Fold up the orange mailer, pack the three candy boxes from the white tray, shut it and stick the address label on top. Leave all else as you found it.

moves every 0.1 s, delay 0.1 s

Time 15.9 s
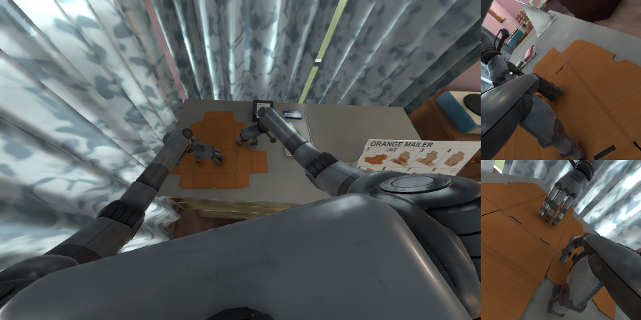C562 R507684365489599500401489498025t517518608i527575609m506544576r487540567e561607292 L459684339503600508400503497096t518511623i529399625m506399624r482398621e425609256 E486562

L498514499t499496501i500499499
Lt499495501i500502500m500501500
L497514499t499490503i500504501m500502501
Lt500485503i500506501m500503501
Lt500481504i500506501m500504501
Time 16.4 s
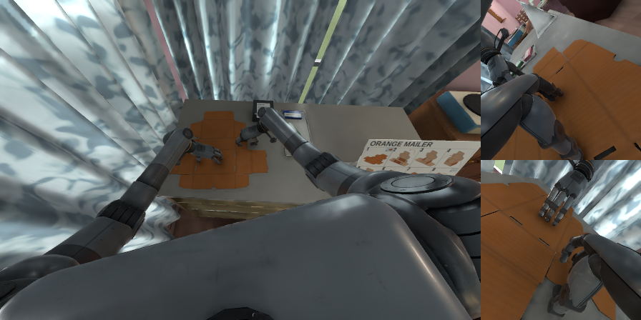C562 R507684365489599500401489498025t517518608i527575609m506544576r487540567e561607292 L459684339503600508400503497095t517512622i528401626m506399624r482398621e425609256 E486562

Li500506501
R499502502 L497515499t500486504i500503501m500503501
R498504502 Lt500489503i500501500m500502501
R498506503 Lt500484504i500504501m500503501
R497506503 Lt500479504i500508501m500505501
R497506503 Lt500483504i500506501m500504501
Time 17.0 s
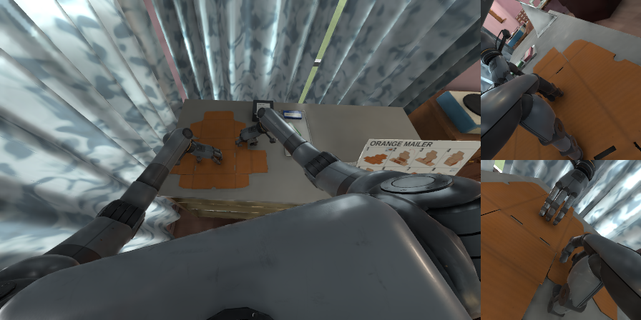C562 R507685365489599500401489498025t517518608i527575609m506544576r487540567e560607292 L459684339503600508400503497094t517510623i528402626m506399624r482398621e425609256 E486562

R497507502 Lt500487503i500504501m500503501
R497507503 Lt500489503i500502500m500502501
R498507503 Lt500491502i500501500
R498506503 Lt500492502m500501501
R499507502 Li500501500
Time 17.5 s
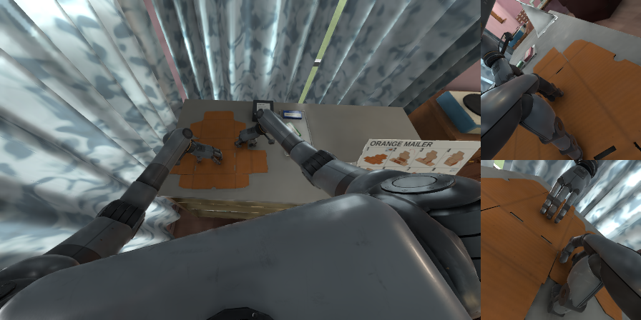C562 R506688365489599500401489498025t517518608i527575609m506544576r487540567e558606293 L459684339504600508400504497093t517510622i528402626m506399624r482398621e425609256 E486562

R499502502 Lt500493502i500499500
hold
hold
Li500501500
hold
